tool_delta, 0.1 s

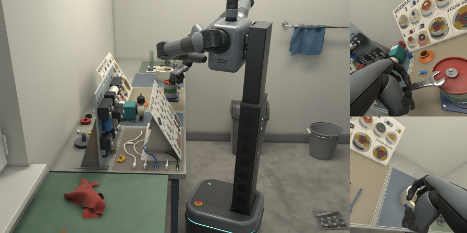R 60 727 2622, 0 100 0, -93 0 37, 7, tips 17 30 108, 25 63 109, 6 44 75, -13 40 67. L 17 816 2296, -3 100 -1, 85 3 52, 2, tips 17 -32 107, 25 -56 109, 6 -45 63, -13 -42 57. Base. Camera 949, 1 41 91, 100 -1 0

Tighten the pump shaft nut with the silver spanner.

R500500500500500500501t500499500i500500500m500500500r500500500 L502499501501499499498t502494497i500506496m500501501r500501501 B500500500
